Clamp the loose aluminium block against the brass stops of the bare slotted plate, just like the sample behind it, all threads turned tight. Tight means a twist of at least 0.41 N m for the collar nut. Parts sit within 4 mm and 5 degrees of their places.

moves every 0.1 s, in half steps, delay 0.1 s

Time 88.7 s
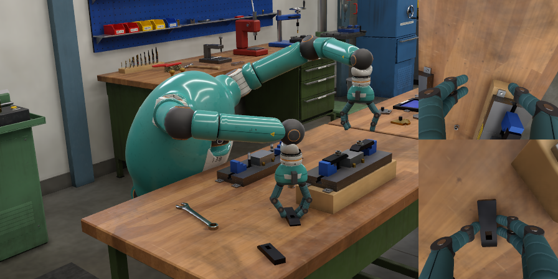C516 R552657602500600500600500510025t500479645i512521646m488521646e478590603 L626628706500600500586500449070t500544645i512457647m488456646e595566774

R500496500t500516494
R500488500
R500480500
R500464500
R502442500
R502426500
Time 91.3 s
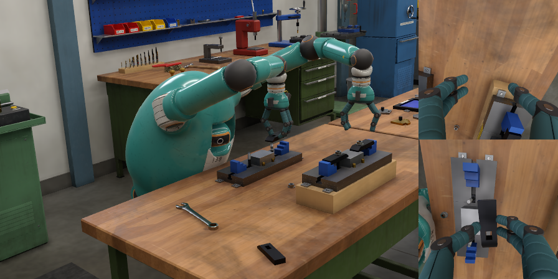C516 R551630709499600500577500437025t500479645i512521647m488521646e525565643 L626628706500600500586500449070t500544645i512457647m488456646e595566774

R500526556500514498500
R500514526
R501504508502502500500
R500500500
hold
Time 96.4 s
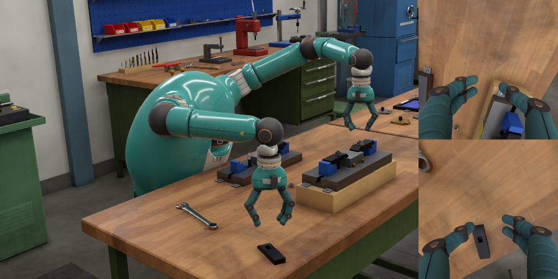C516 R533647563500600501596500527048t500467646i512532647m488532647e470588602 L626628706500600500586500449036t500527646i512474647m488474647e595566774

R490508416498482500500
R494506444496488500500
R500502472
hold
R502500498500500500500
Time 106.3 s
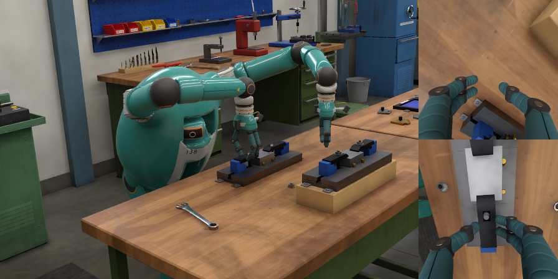C516 R524642691500600502572502430026t500477646i512519647m488520646e464577646 L599643720500600500487500401036t500527646i512474647m488474647e588573793

hold
Rt500508498i500492498m500495499
Rt500500501i500499500m500499500
R500498500t500499500i500501500m500502500
R500498500t500498500i500503500m500503500
R500494500t500497499i500504500m500504500
R500486500t500494499i500508500m500507500
R500476500
R500470500t500497500
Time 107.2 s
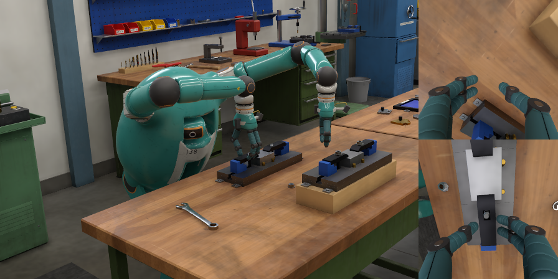C516 R524640691500600502572502430036t500472645i512525647m488525646e463576647 L599643720500600500487500401036t500527646i512474647m488474647e588573793

R504474498500492500500
R509482491500480500500m500501500
R525492480500454500500
R536498469500430500500
R545504461500412500500e524522504
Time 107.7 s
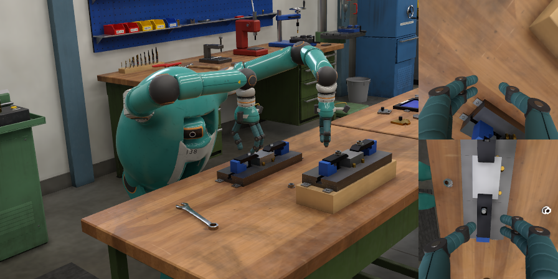C516 R528635688500600502586501450042t500470645i512529647m488528646e465577647 L599643720500600500487500401036t500527646i512474647m488474647e588573793

R549506456500404500500e529518508
R551514454498398500500
R551520456498396498500
R549530456500398500500
R551528454500398500500e531530512
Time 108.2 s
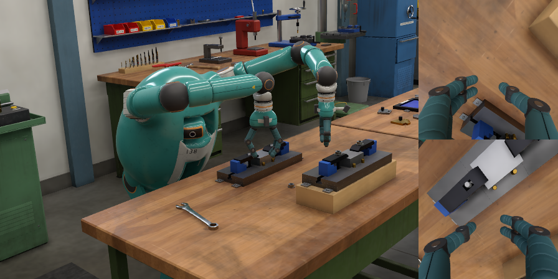C516 R541639676499600501593501536042t500470645i512529647m488528646e473584649 L599643720500600500487500401036t500527646i512474647m488474647e588573793

R551530456500400498500e531526514
R549530456500400498500e531524516
R547530459500402500500e533524520
R545526461500408500500e532520522
R534520472500430498500
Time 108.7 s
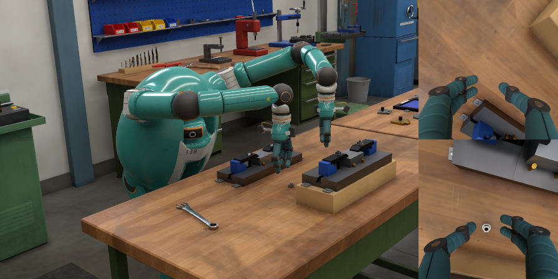C516 R555647665499600500529500596042t500470645i512529647m488528646e482591654 L599643720500600500487500401036t500527646i512474647m488474647e588574793

R521512483500456498500
R509506491500478500500
R502502498500492500500
hold
hold
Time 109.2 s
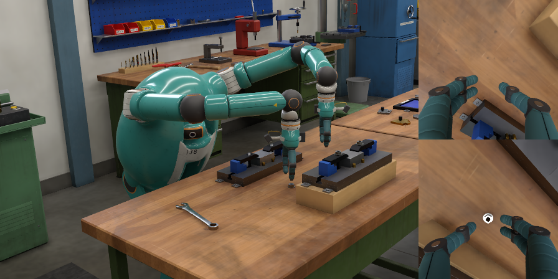C516 R559649661500600500500500600042t500470645i512529647m488528646e484593656 L599643720500600500487500401036t500527646i512474647m488474647e588574793

R504506498t500503500i500497500m500498500
R506516498t500504499i500496499m500497499
R504532500t500502500i500498500m500498500
R502540502t500505499i500496499m500496499
R502534502t500500501i500500501m500500501
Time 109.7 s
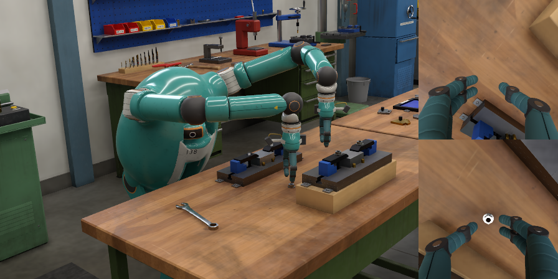C516 R560654661500600500501500600036t500473645i512526646m488526646e485596656 L599643720500600500487500401036t500527646i512474647m488474647e588574793

R500522500
R500510498
Rt500499500
R500500500
hold
Rt500505500i500494500m500495500
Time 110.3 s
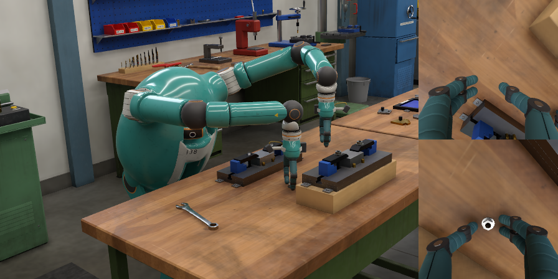C516 R560658661500600500501500600036t500473646i512526647m488526647e485597656 L599643720500600500487500401036t500527646i512474647m488474647e588574793

Rm500494500
Rt500505500i500493500
Rt500506500i500493500m500494500
Rt500506500i500493500m500494500
Rt500506500i500493500m500494500
Rt500506500i500493500m500494500
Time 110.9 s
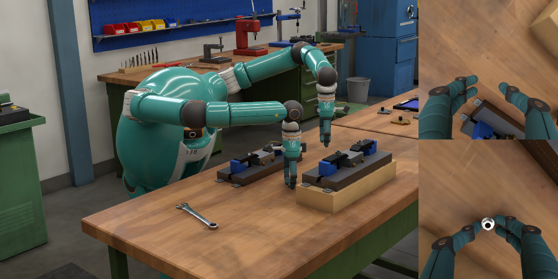C516 R560658661500600500501500600018t500482646i512516647m488518647e485597656 L599643720500600500487500401036t500527646i512474647m488474647e588574793

Rt500506500i500493500m500494500
Rt500506500i500493500m500494500
Rt500502499i500497499m500498499
Rt500505497i500495497m500497498
Rt500506497i500495497m500496498
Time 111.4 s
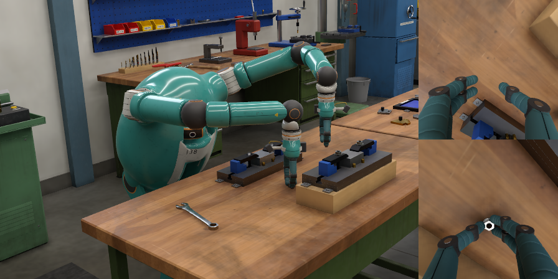C516 R560657661500600500501500600009t500486646i512511648m488513647e485597656 L599643720500600500487500401036t500527646i512474647m488474647e588574793

Rt500507497i500494497m500495498
R500498500t500505499i500495498m500496499
R500494500
R500484500
R500472500t500505498
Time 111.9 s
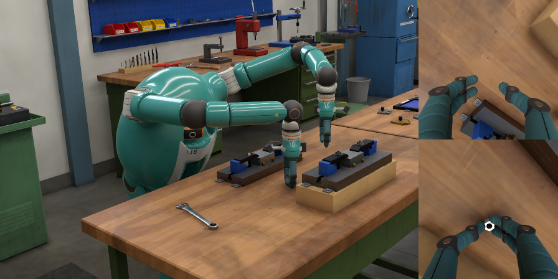C516 R560657661500600500501500600009t500486646i512511647m488513647e485597656 L599643720500600500487500401036t500527646i512474647m488474647e588574793

R500452502500496500500
R496434506500490500500
R483424519500470500500e488458495
R468422534502446500500e475450488
R453424547502422500500
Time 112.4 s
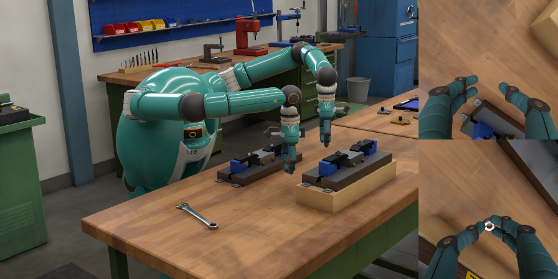C516 R557641664500600500484500599008t500487646i512511647m488513647e482587655 L599643720500600500487500401036t500527646i512474647m488474647e588574793

R444434558500406502500
R440452562500398502500
R440472564502396502500t500505498i500494498m500495498
R440488564502396502500t500506498e473496484
R440498564502396502500e479500487
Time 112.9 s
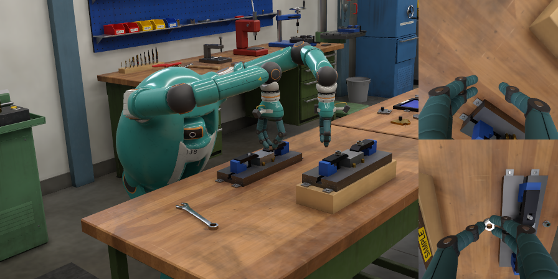C516 R540628681500600500409501541008t500487646i512511647m488513647e473583650 L599643720500600500487500401036t500527646i512474647m488474647e588574793

R444500562502400502500e483504489
R446500558502406502500e489506493
R461500543502430502500
R474500528502454500500
R489502513500478500500
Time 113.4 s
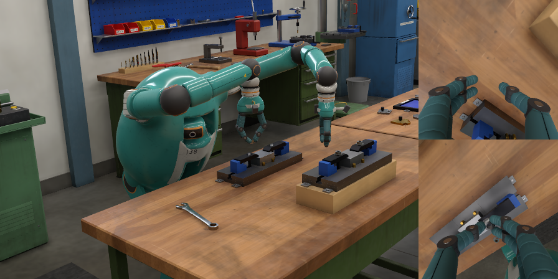C516 R528628694500600500404500473008t500487646i512511647m488513647e471584648 L599643720500600500487500401036t500527646i512474647m488474647e588573793

R496500504
R500500500500500502500
hold
R500500500
hold
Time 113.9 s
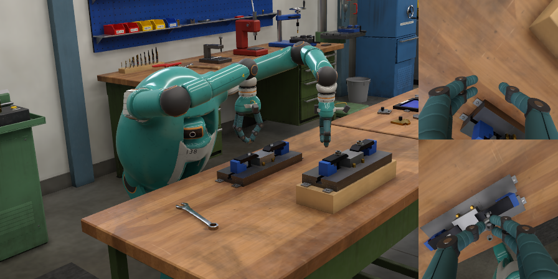C516 R527628694500600500405500468008t500487646i512511647m488513647e471584648 L599643720500600500487500401036t500527646i512474647m488474647e588573793

R502504502498500502500
R504508502494500504500
R504516500494500504500
R502522500
R500528500
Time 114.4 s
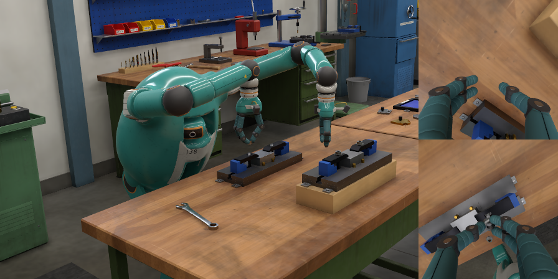C516 R528631695497600497405496468008t500487646i512511647m488513647e473585649 L599643720500600500487500401036t500527646i512474647m488474647e588573793

R500528500
R500526500
R500524500
R500518500
R500512500
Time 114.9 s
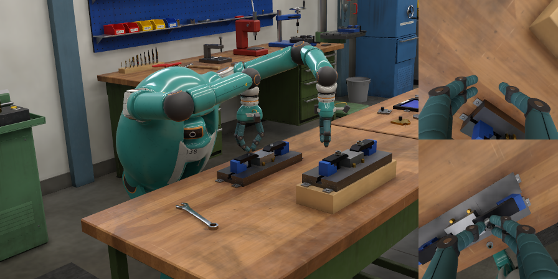C516 R528638695497600497405496468008t500487646i512511647m488513647e473589648 L599643720500600500487500401036t500527646i512474647m488474647e588573793

R500506500500506500500
R500504500500514500500
R502504500500530500500e498492500
R500504500500550498500
R500504500502578498500
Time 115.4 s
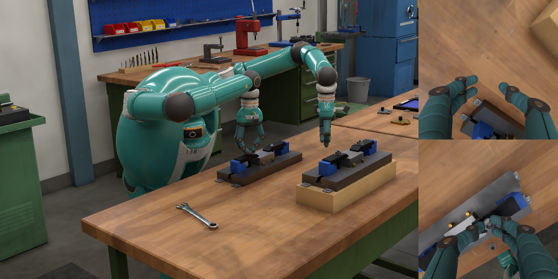C516 R528638694497600497401496483008t500487646i512511647m488513647e473588648 L599643720500600500487500401036t500527646i512474647m488474647e588573793

R500504500502602496500
R500502500500616496500e490486497
R498502500500618496500
R498502500500618496500
R498502500500620496500e490482499
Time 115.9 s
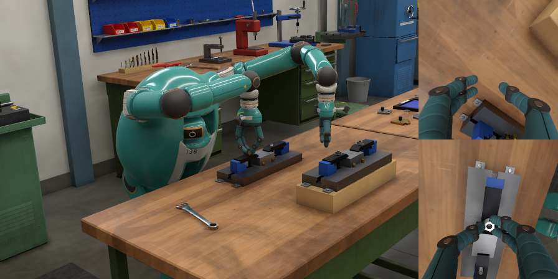C516 R527638694499600500438499578008t500487646i512511647m488513647e470586647 L599643720500600500487500401036t500527646i512474647m488474647e588573793

R498502500498618498500
R498502500498616498500
R500502502500618498500
R500502500500618498500e496482502
R500502502500618500500
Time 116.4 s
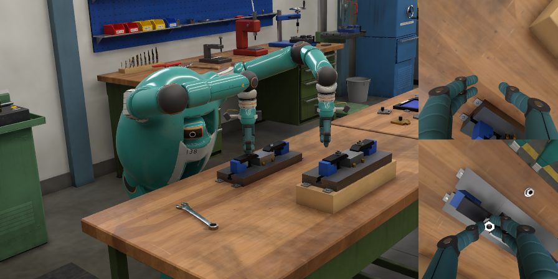C516 R527638694500600500540500592008t500486646i512510647m488513647e469581648 L599643720500600500487500401036t500527646i512474647m488474647e588573793

R500502502500616500500
R500502502500618498500e496482504
R500502502498618498500
R500502502498618500500e498478506
R502500500500616500500
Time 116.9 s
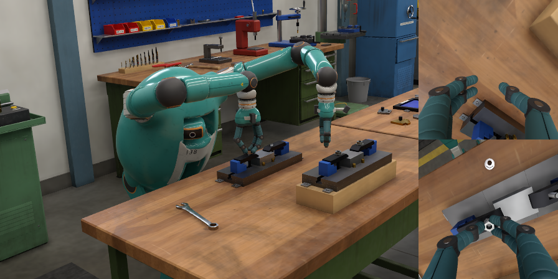C516 R527639695500600500598500520008t500486646i512510647m488513647e468576649 L599643720500600500487500401036t500527646i512474647m488474647e588573793

R502502500500618500500
R502500500500618498500e499478508
R502500500498618498500
R502500500500618500500
R502500500500616500500e499476510
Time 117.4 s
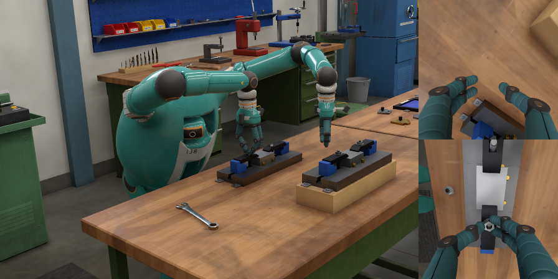C516 R527639695500600500564500423008t500486646i512510647m488513647e468571651 L599643720500600500487500401036t500527646i512474647m488474647e588573793

R502500498500618500500
R500500500498616500500
R500500500498610500500
R500500500500568500500
R500500500500526500500
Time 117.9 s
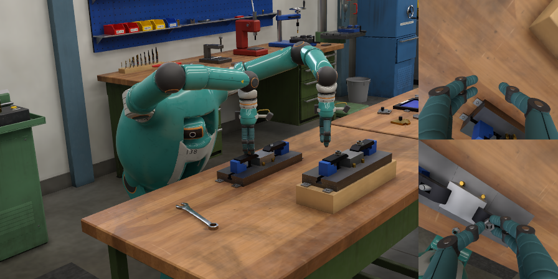C516 R528639695500600500468500405008t500486646i512510647m488513647e468566653 L599643720500600500487500401036t500527646i512474647m488474647e588573793

hold
hold
R498500500500498500500t500505498i500496499m500496499
R498500500500496500500t500502500i500499500m500499500
R498500500500492500500t500499500i500501500m500501500
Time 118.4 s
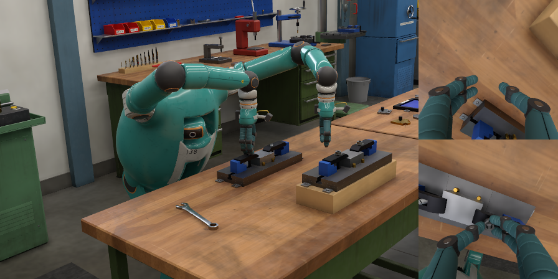C516 R527639695500600500464500407008t500486646i512511647m488513647e468566653 L599643720500600500487500401036t500527646i512474647m488474647e588573793

R498500500500480500500t500498500i500502500m500502500e498498500
R500500500502442500500t500496500i500504500m500504500
R500500500502402502500t500495500i500505500m500505500
R500500500500384502500t500493499i500511499m500508499e503520492
R500500500500380500500t500495499i500508499m500505499
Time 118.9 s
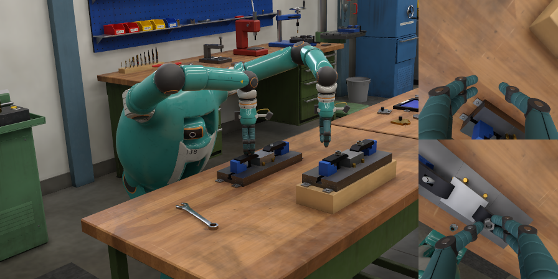C516 R527639695500600500515500401017t500482646i512515647m488517647e468569651 L599643720500600500487500401036t500527646i512474647m488474647e588573793

R500500500502380500500i500505500m500503500
R498502498502380502500e501522492
R500500498500380500500
R500500500500380500500
R500500500500380500500e504518496
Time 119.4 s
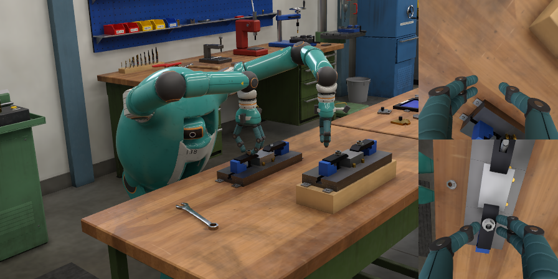C516 R527639695500600500595500469027t500478645i512521647m488521647e468575649 L599643720500600500487500401036t500527646i512474647m488474647e588574793

R500500500500380502500
R500500500500380502500
R500502500502380502500e500516494
R500500500502378500500
R502500500500378500500
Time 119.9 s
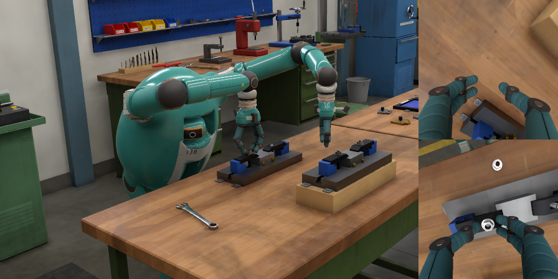C516 R527639695500600500570500571027t500478645i512521647m488521647e469580648 L599643720500600500487500401036t500527646i512474647m488474647e588573793

R500502500500380500500
R500500500500380502500e504516498
R500500500500380502500
R502500500500380500500e502512498
R502500502502378500500
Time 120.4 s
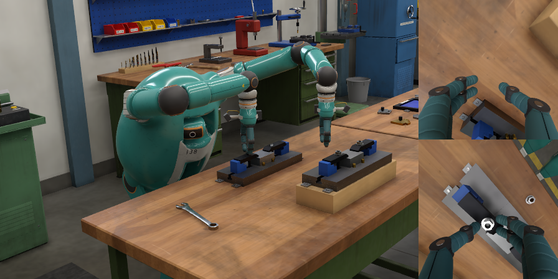C516 R527639695500600500457500590027t500478645i512521647m488521647e470585647 L599643720500600500487500401036t500527646i512474647m488474647e588574793

R500500500502380502500
R500500500500380502500e504512500
R500500500500380500500
R500500502500378500500
R500502502502386500500e504514500
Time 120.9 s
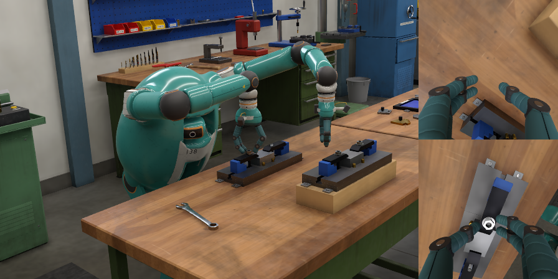C516 R527638695500600500401500514027t500478645i512521647m488521647e471589647 L599643720500600500487500401036t500527646i512474647m488474647e588573793

R500500502502428500500
R500500500500474500500
hold
R500500500
Rt500504501i500495500m500495500
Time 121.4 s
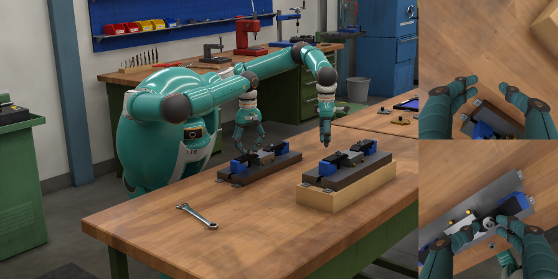C516 R527639695500600500404500471027t500478645i512521647m488521647e471590647 L599643720500600500487500401036t500527646i512474647m488474647e588574793

R500500498500502500500t500510501i500494500m500494500
R500500498500504500500t500505500i500494500
R500500498500506500500t500506500i500494500m500494500
R500500498500506500500t500503499i500497499m500498499
R500502498500510500500t500507497i500496498m500496498
